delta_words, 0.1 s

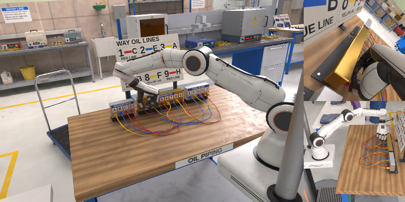R -47 542 1102, 2 100 -4, 92 0 40, 0, tips 23 55 155, 26 76 157, 10 64 90, -14 61 81, -31 59 72. Base. Camera 590, -3 41 91, 100 6 0

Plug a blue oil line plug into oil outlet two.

R down 2 away 3 tipaway 0t500497500i500503500m500500501r500500501l501500500 B500500500
